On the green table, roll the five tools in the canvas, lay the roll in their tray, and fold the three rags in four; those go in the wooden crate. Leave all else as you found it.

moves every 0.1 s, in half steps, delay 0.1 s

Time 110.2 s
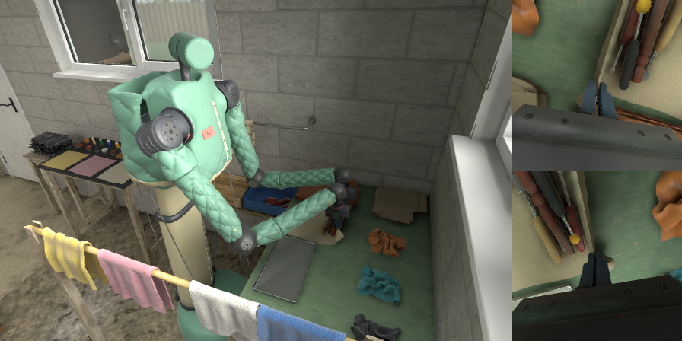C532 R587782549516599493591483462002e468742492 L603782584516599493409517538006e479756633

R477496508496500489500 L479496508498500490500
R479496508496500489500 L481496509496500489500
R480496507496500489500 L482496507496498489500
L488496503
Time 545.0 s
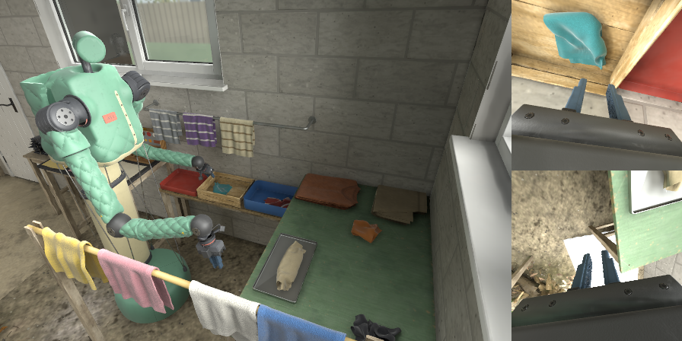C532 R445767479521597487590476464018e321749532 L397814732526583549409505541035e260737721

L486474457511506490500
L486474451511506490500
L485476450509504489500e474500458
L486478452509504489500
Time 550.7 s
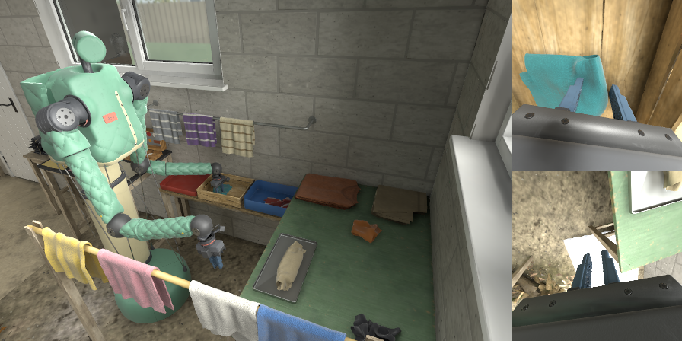C532 R445767479521597487590476464018e321749532 L411845720501600503444503417046e293757688

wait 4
L500496500
hold
hold
hold
L498498499500500500494
hold
hold
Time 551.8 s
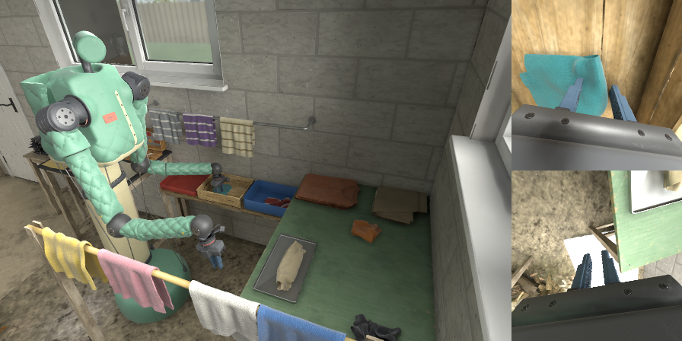C532 R445767479521597487590476464018e321749532 L412845720501600503444503417046e293757688

L498496499500500500494
hold
L500498500500500500494
hold
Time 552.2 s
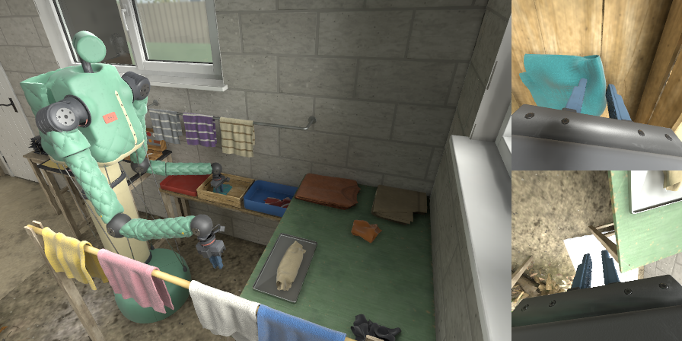C532 R445767479521597487590476464018e321749532 L411845720501600503444503417029e293757688

L500498500500500500494
hold
L497496501500500500494
hold
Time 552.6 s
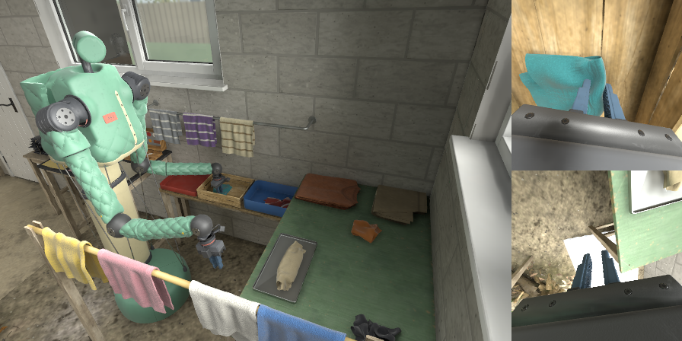C532 R445767479521597487590476464018e321749532 L412845720501600503444503417017e293757688

L498498499500500500494
hold
L498498499500500500496
hold
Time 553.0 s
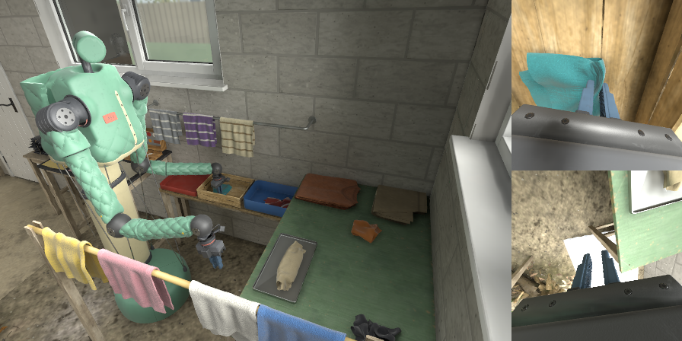C532 R445767479521597487590476464018e321749532 L412845720501600503444503417007e293757688

L497498501500500500497
hold
hold
hold
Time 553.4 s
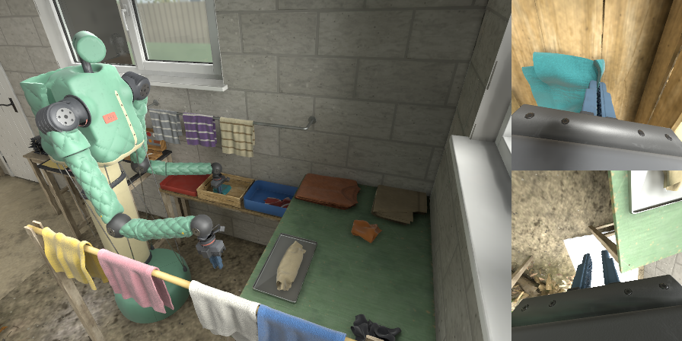C532 R445767479521597487590476464018e321749532 L412845720501600503444503417004e293757688

hold
L500488500
L501478503
L503474503
L503474503
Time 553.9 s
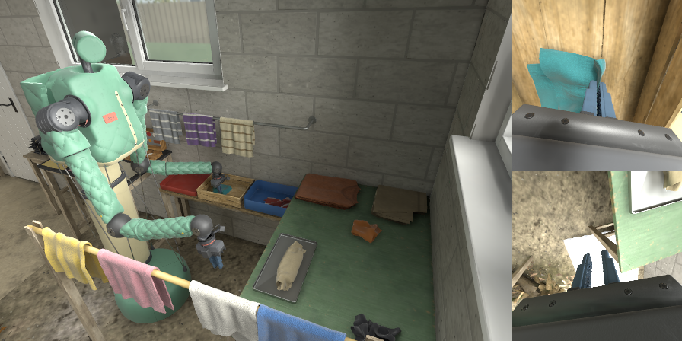C532 R445767479521597487590476464018e321749532 L412842721501600503444503417004e293757688

L505474504503500499500
L505474504505500498500
L507476505506500496500
L507478505506500496500
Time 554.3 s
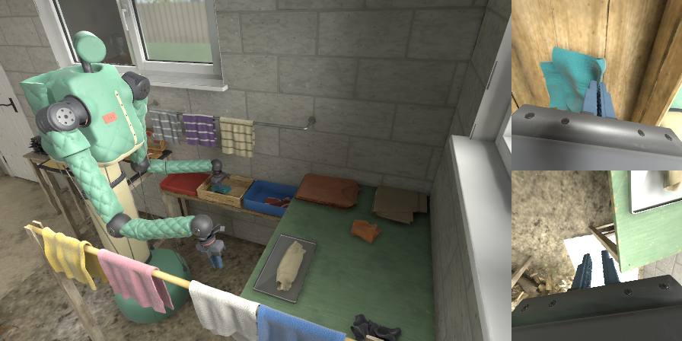C532 R445767479521597487590476464018e321749532 L413837722502600506444506417004e292756689

L508478506508500497500
L508478506508500497500
L511478505508500497500
L509480504
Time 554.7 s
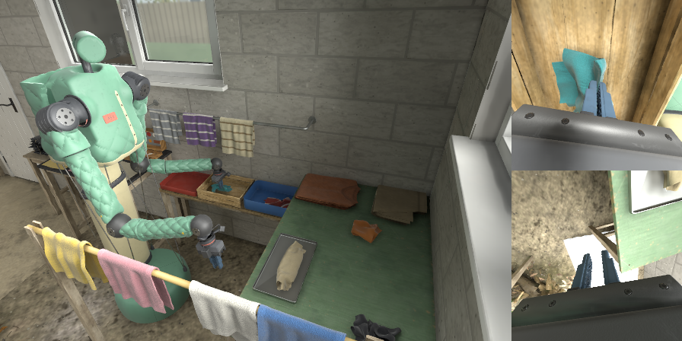C532 R445767479521597487590476464018e321749532 L416833723505599511444512418004e292756689

L506488502503500499500
hold
hold
hold
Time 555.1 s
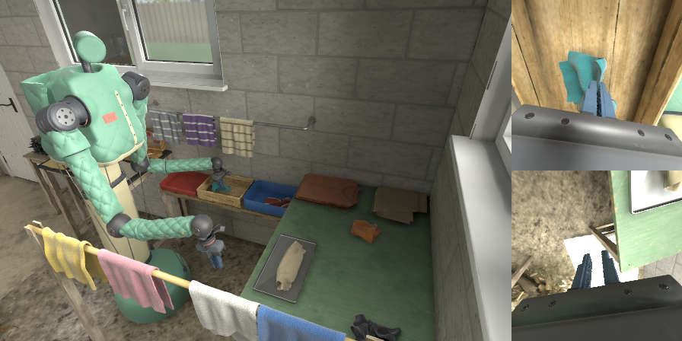C532 R445767479521597487590476464018e321749532 L417831723505599513444513418003e292756689

hold
hold
L493508497497502501500
L487518494495502502500e507502494
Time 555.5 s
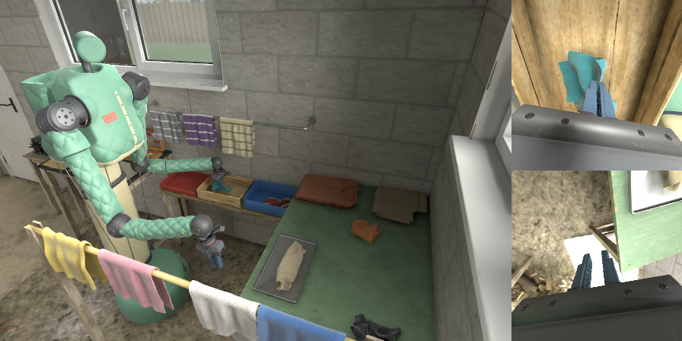C532 R445767479521597487590476464018e321749532 L416832723505599512444512418003e292756689

L485524494492500503500
L488522493490500502500
L488518493490500502500
L488518493492500503500
